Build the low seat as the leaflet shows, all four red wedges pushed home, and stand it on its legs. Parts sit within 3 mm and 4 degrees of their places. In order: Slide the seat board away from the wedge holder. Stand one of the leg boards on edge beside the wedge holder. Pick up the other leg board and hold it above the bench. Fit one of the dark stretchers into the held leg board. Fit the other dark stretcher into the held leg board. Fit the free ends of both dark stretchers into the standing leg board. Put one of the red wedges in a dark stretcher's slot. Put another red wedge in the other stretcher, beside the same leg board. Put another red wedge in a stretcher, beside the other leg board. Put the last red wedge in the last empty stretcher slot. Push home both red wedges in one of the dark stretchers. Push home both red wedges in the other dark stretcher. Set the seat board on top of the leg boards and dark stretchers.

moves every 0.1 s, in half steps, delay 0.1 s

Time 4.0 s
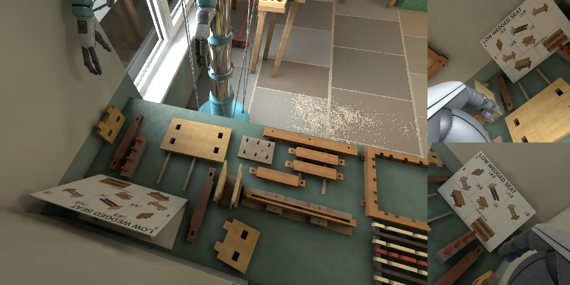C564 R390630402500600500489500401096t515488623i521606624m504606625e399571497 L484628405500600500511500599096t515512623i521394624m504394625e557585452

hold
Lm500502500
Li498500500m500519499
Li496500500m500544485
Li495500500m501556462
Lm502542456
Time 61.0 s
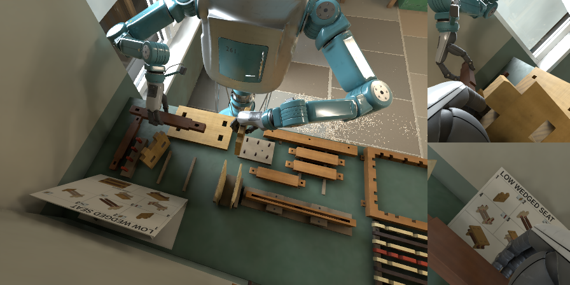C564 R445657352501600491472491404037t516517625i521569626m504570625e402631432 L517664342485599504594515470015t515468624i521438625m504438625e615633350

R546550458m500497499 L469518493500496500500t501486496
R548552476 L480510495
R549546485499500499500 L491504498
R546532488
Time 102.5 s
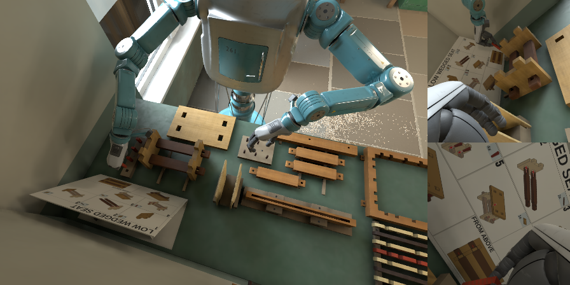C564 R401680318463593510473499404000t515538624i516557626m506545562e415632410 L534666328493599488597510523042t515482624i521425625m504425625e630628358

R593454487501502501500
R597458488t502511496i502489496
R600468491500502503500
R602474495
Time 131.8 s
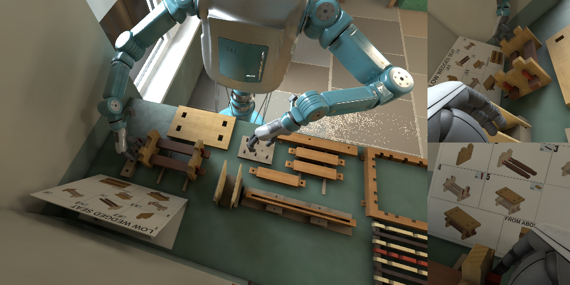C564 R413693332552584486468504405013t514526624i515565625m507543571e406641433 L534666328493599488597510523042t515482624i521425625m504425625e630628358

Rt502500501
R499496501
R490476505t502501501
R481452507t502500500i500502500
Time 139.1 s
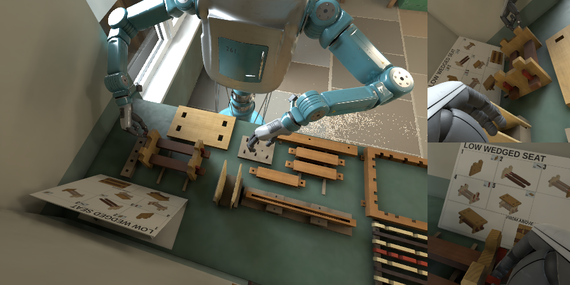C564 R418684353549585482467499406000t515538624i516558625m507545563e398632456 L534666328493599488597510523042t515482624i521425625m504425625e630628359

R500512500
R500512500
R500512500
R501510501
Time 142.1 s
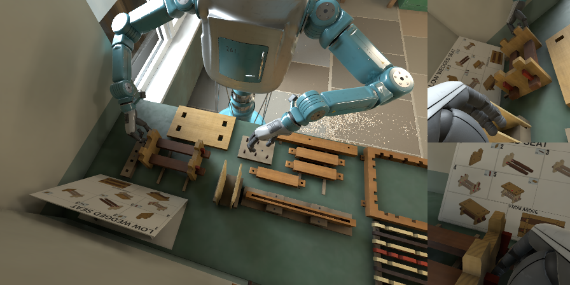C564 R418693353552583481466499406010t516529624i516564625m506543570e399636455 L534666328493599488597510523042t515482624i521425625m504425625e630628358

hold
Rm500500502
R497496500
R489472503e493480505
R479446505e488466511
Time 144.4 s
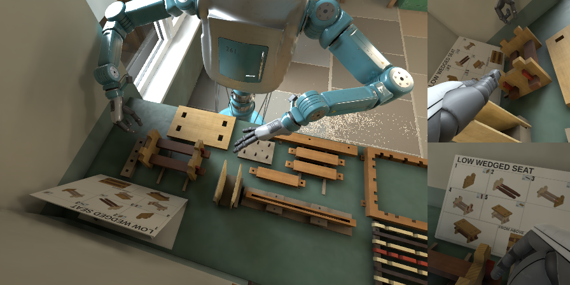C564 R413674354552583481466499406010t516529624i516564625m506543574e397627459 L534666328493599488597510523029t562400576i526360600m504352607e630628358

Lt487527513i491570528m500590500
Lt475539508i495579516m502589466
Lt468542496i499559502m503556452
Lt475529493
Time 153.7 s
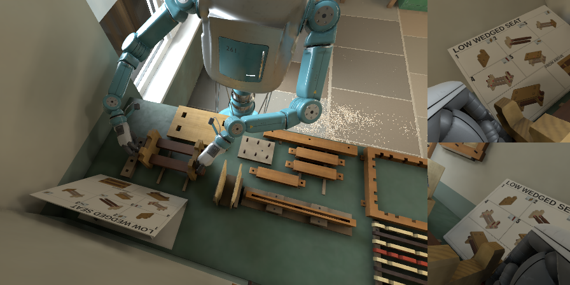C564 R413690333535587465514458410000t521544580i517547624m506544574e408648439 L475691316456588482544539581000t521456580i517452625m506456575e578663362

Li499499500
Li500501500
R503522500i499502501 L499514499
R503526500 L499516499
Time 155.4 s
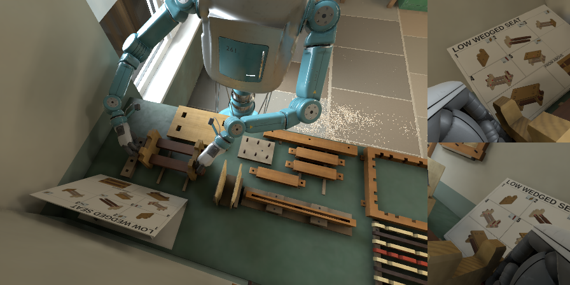C564 R413691334535587465514458410000t521544580i517548625m506544574e408648439 L475691316456588482544539581000t521456580i517452625m506456575e578663362

R500484500500500500500 L508464500500500500500e515486484
R490454505i499503501 L520436513
R479430514i500498499 L534422534i500499500
R484422529e470452533 L535426548501500499500
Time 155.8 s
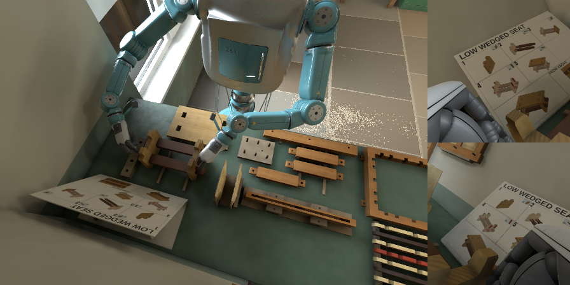C564 R411685334535587464514458410000t521544580i517551626m506544574e406646441 L478682318456588482544539581000t521456580i518455624m506456575e581661360

R496424540 L527440551
R505442548503498500500i500499500 L518458540
R508464551 L511474529500500497500
R508482542 L506488514
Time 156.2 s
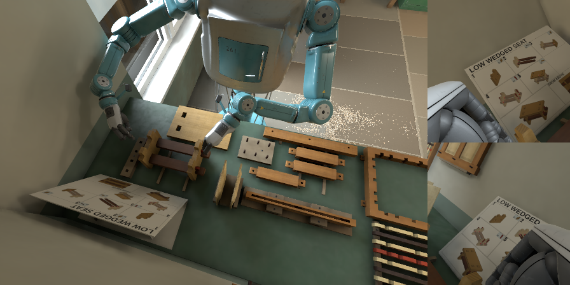C564 R411671343534587465515459410000t521544580i517549625m506544574e400637450 L483670328456588483544538581000t521456580i518455623m506456575e586659359

R506494532 L500496506
R502500518
L500500500
hold
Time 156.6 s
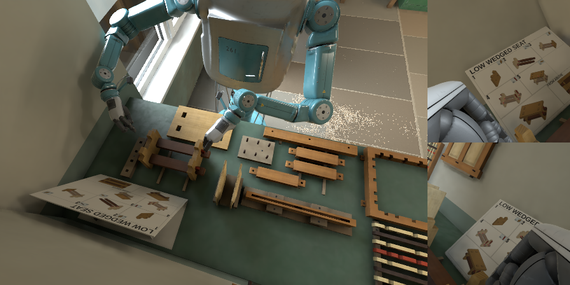C564 R412669349534587466515459410000t521544580i517548625m506544574e398633457 L484669329457589483545538581000t521456580i518455623m506456575e586659358

hold
Li499496502
Lt500499505i499490503m500500502
Lt498504524i498477505m499498517
Lt496526541i500458503m498479539
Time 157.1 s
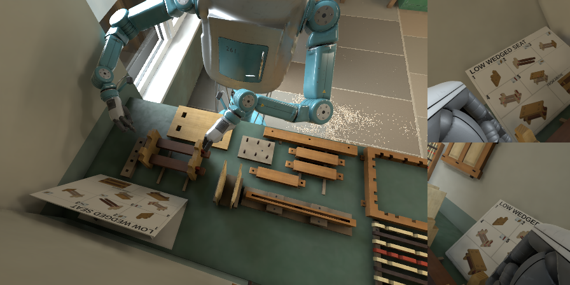C564 R412669349535587466515459410000t521544580i517548625m506544574e398633457 L484669329457589483545538581000t521456581i517452625m506456575e586659358

Lt495550537i502453499m498456545
Lt496551520i503468497m499446533
Lt498533504i504479496m500456513
Lt499514497m500476501
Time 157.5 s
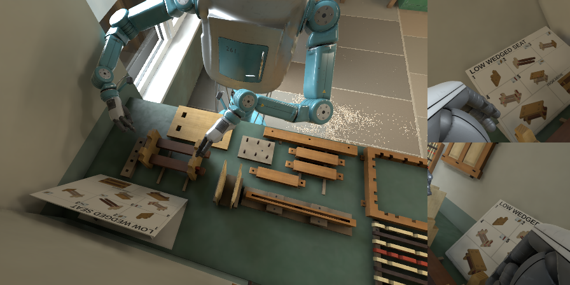C564 R412669349535587466515459410000t521544580i517548625m506544574e398633457 L484669329457589483545538581083t516504625i518402626m504410626e586659358

Lt500505499m500490499
Lm500496499
Rt500500503i500504501m500500501
Rt499498518i499519504m499501514 Lm500499500
Rt497480538i500533504m498512534
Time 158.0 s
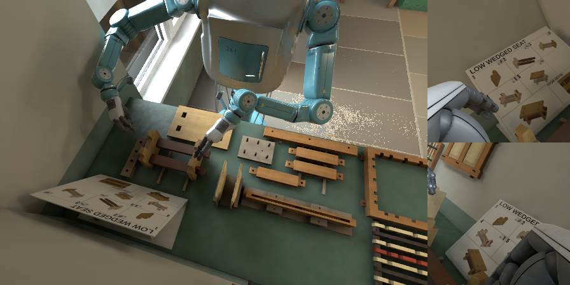C564 R412669349535587466515459410000t521544581i517548625m506544574e398633457 L484669329457589483545538581096t515512623i521394624m504394625e586659358

Rt495452540i502549500m498542547
Rt496447525i504543496m499554536
Rt498465508i504529495m500546517
Rt499484498m500528502
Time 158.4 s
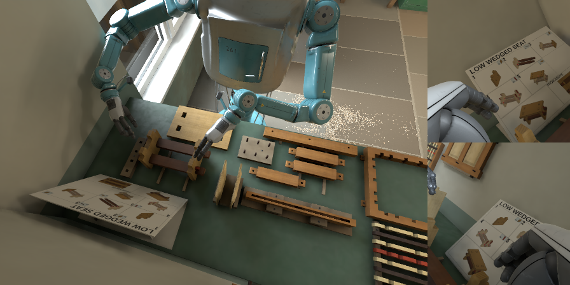C564 R412669349535587466515459410064t516505625i518592628m504578623e398633457 L484669329457589483545538581096t516512623i521394624m504393625e586659358

Rt499494498m500513499
hold
R500502500 L500502500
Rt500499500m500501500 Le501494499
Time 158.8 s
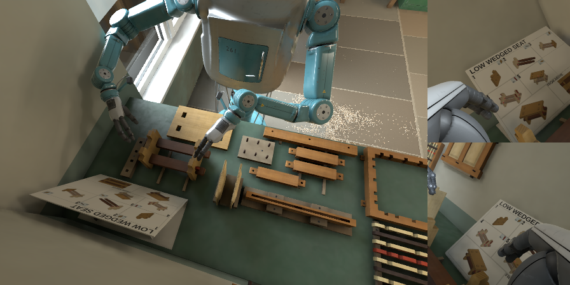C564 R412669349535587466515459410096t515489623i521603625m504605625e398633457 L484669329457589483545538581096t516512623i521394624m504393625e586659358

Re501492499 Le503490503
Re504488498 Le505486507
Re506490497 Le505484510
Re508490497 Le505482513
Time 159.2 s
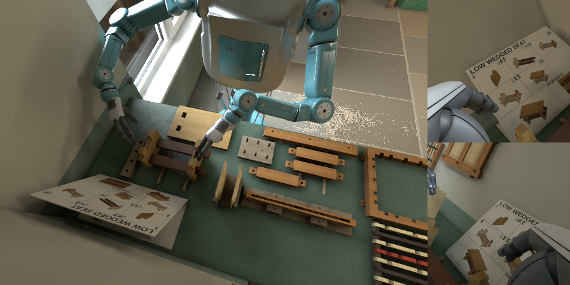C564 R412669349535587466515459410096t515488623i521603625m504606625e399632457 L484669329457589483545538581096t516512623i521394624m504393625e586657359

R500504500e510488495 L500502500e505478515
Re511486497 Le504474517
Re513484495 Le505472518
Re514482494 Le504470520
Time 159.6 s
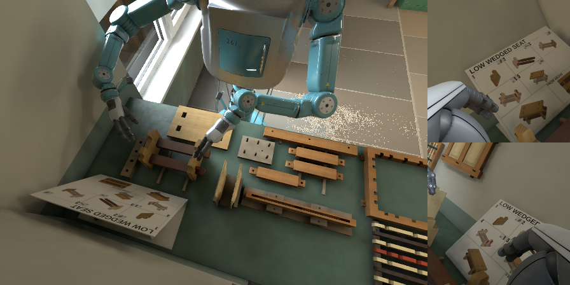C564 R412670349535587466515459410096t515488623i521603625m504606625e401629456 L484669329457589483545538581096t516512623i521394624m504393625e588652362

Re515482492 Le504468520
Re515482492 Le502468518
Re515482492 L500502500e501470517
R500500500e515484492 Le500470518
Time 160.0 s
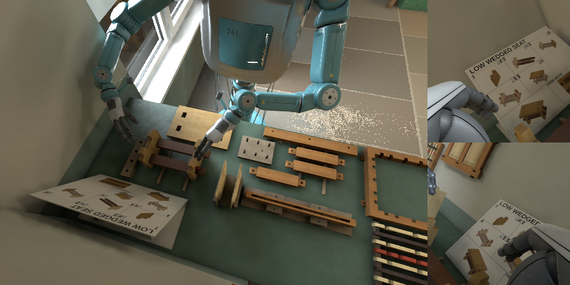C564 R412670349535587466515459410096t515488623i521603625m504606625e404625455 L484670329457589483545538581096t516512623i521394624m504393625e588646366

Re518482492 Le500470518
Re518482489 Le498468517
Re518482489 Le498468517
R500500500e519480488 Le497468516
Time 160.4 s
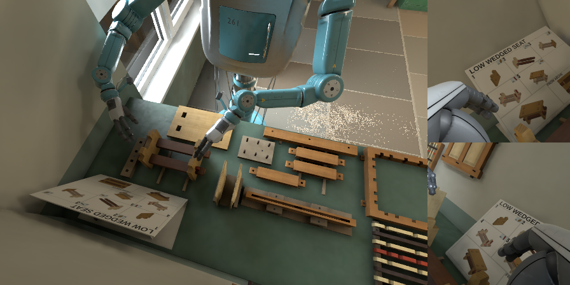C564 R412670349535587466515459410096t515488623i521603625m504606625e408621453 L484670329457589483545538581096t516512623i521394624m504393625e588639370

Re518480489 L500498500e497470516
Re515482489 Le495474514
Re514486491 Le496480510
R500498500e510490492 Le498484509
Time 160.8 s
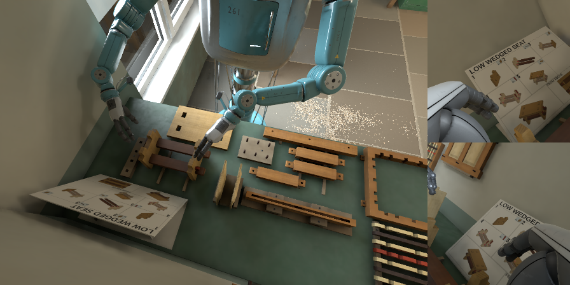C564 R412670349535587466515459410096t515488623i521603625m504606625e411617450 L484669329457589483545538581096t516512623i521394624m504393625e587632373

Re507492495
R500498500
hold
hold
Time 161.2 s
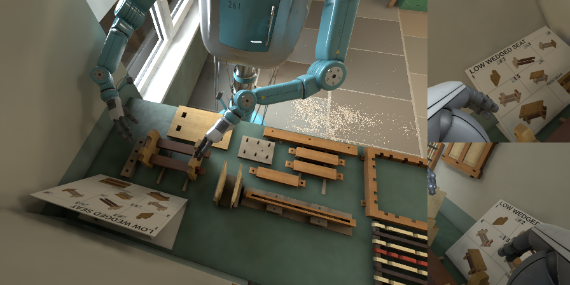C564 R412669349535587466515459410096t515488623i521603625m504606625e413616449 L484670329457589483545538581096t516512623i521394624m504393625e587630374

hold
hold
L500498500
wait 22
R501500501503502500500i500501500m500499500 L501500501501498501500t500498501i500502501m500501500
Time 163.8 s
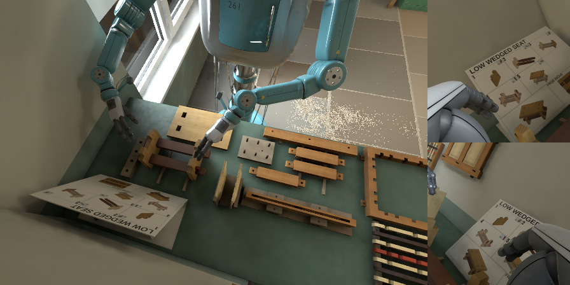C564 R412669349535587466515459410096t515488623i521603625m504606625e413616449 L484669329457589483545538581096t516512623i521394624m504393625e587630374

R503498511511510497500t500506501i500495500m500493500 L508506512510486504500t500489501i500511501m500506500
R504496522519520491500t500511501i500490500m500487500 L514510523517474508500t500484501i500516501m500512500
R504494531525528487500t500511501i500488500m500487500 L517514532519468509500t500488501m500512500
R506494532529530486500i501500500m500499501 L518514530520466507500t500492500i501503500m500511500
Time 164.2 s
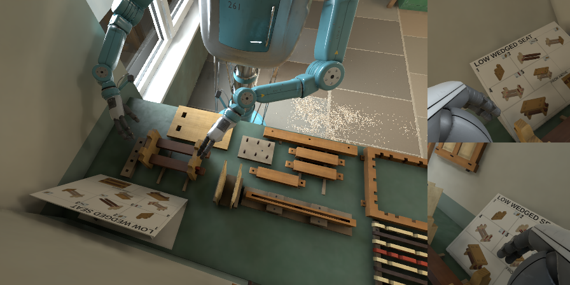C564 R412669352535589470507466406090t515494624i521597626m504600625e410613453 L485670332456588484536533587087t515505624i521405626m504399625e587633378

R507494531529530486500t500506500i500498500m500498500 L518514530522464509500i500502500m500505500
R509496529528530484500t500502500i500498500m500497500 L518514530522464509500t500500498i500501500m500504500e492518541
R511500529526532483500t500504500 L519516533522466509500t500503500i500505500m500503500
R513504531525534485500t500501500i500501500m500499500 L518514530522466509500t499500500i500501500m500501500
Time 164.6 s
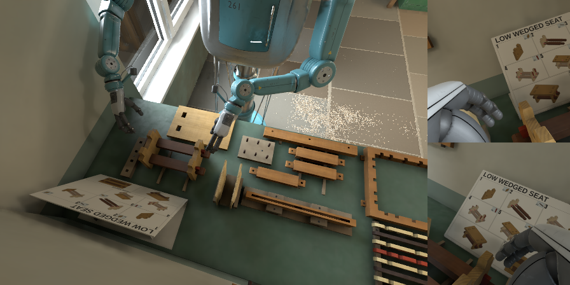C564 R414668358538590479486484402077t515501624i521593626m504595625e404601458 L489673338454588486513522597071t516496625i521410625m504409625e585638387

R518508530522536485500t500508500i500497500m500499500 L518516530522466509500
R520508529520538483500t500501500i500498500m500498500 L518514530520466510500
R523512529519538485500t500505500i500497500 L519514533522466509500t500499500i500499500
R524514527518538486500t500498500i501500500 L519514533522466509500
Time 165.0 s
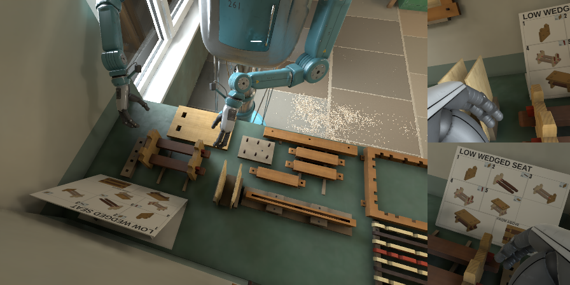C564 R418669365544588485458506410069t515507624i521589626m504591625e402596461 L493677345450586488483504599070t515496625i521411625m504410625e583642397

R527518527516540485500t500498500i501500500 L518514530522466509500
R528518526513540485500i500501500 L518516530522466509500e488508535
R528520526512540487500 L518516530520466507500
R531522525512540487500i499500500 L518514530520466507500
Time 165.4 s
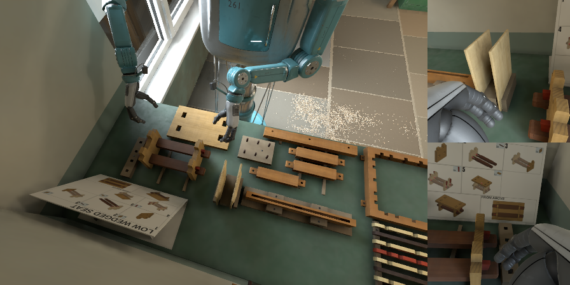C564 R424673371549585482435521427069t515505624i522589626m504590625e402599464 L497680352447584490459486590070t515496625i521411625m504410625e581645406

R534522525511542488500 L517514532522466509500
R534524525511542488500 L519516533522466509500e489504536
R534524525509542487500 L519516533522466509500e497502519
R535524524509540487500 L518514530522466509500e499502513
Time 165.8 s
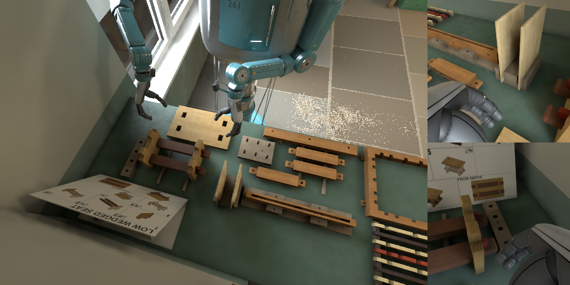C564 R430678377549583474419533451070t515505624i521589626m504590625e405604466 L501683359444582489440469574070t515496625i521411625m504410625e578646414

R535526524511540488500e514526496 L518516530522466509500e497502524
R537526525511540488500 L517520532522466509500e500502521
R535526527511542488500 L514536526517472508500e507500507
R534532525511540488500 L512552516512480505500e509500505
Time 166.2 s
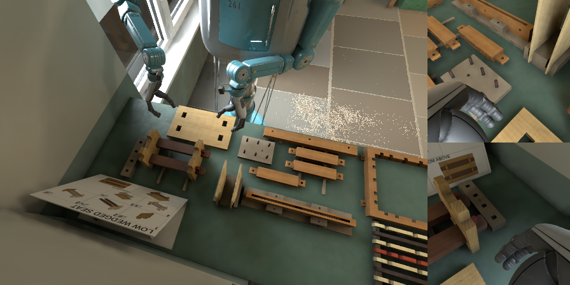C564 R438683382548581465412543480070t515505624i521589626m504590625e408610466 L505686366442580487426454550070t515496625i521411625m504410625e578646418

R528546517508532491500 L506550508506490503500
R519556512505522494500 L502538504
R509550508 L499520501
R503536503 L500506500
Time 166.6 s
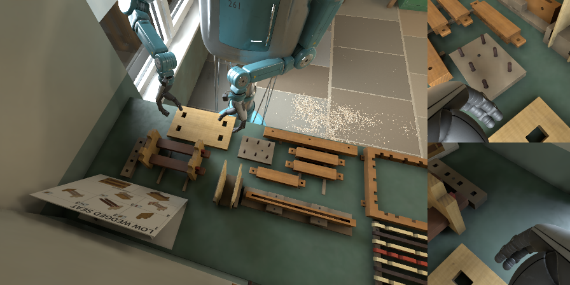C564 R444692385544580458413550504070t515505624i521589626m504590625e414618465 L506696368441579486423450540070t515496625i521411625m504410625e579646419

R501520501500500500500
hold
hold
hold
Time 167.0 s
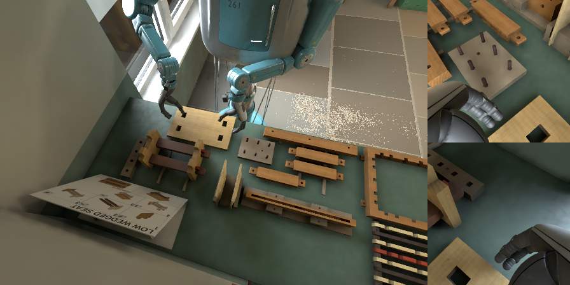C564 R444697386543580458414550505070t515505624i521589626m504590625e416620465 L506697368441579486423450540070t515496625i521411625m504410625e579646419

R499512499 L501512499
R500524497 L501524499501502499500
R501528499500502500500 L500530500
R503526500 L499526501
